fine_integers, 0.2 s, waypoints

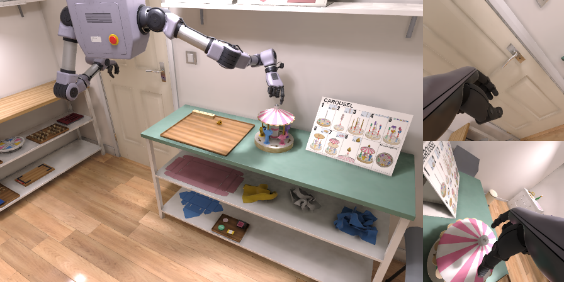R 232 -747 272, -2 7 -100, -85 -53 -2, 58, tips 15 -4 125, 25 94 126, 5 44 74, -11 40 66, -27 37 59. L 382 303 305, 36 12 -92, -93 13 -35, 25, tips 15 -27 124, 22 -67 125, 5 -67 125, -11 -40 66, -27 -37 59. Base. Camera -1220 -796 885, 82 23 -52, 25 -97 -4
23162,-74729,27208,-27029,14977,846,5760,1469,-371,12461,2481,9417,12590,500,4363,7438,-1131,4011,6587,-2702,3746,5933,38179,30347,30466,-18540,20658,-2190,2498,1520,-2677,12441,2223,-6672,12523,500,-6679,12536,-1133,-4032,6602,-2697,-3721,5895,0,0,0

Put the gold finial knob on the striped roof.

24240,-72996,27873,-27487,11736,2072,4618,1472,341,12485,2381,8368,12592,500,4361,7427,-1146,4059,6571,-2755,3743,5900,38172,30338,30467,-18543,20659,-2188,2491,1511,-2619,12442,2177,-6681,12520,500,-6729,12534,-1139,-4031,6611,-2724,-3715,5904,3,-3,-2
